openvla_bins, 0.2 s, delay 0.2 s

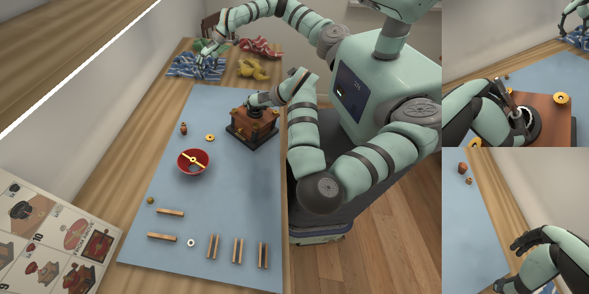R -54 -345 937, 0 65 76, -94 26 -23, 48, tips 13 9 105, 20 70 106, 5 70 105. L 117 -131 742, 0 28 96, 100 3 -1, 5, tips 15 -25 90, 15 -49 92, 5 -38 52. Camera 594, 0 -66 -76

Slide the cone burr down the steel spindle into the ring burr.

128 128 128 128 128 128 153 128 128 128 128 128 128 128 128 128 128 128 128 128 128 128 32 128 130 128 128 126 128 128 128 128
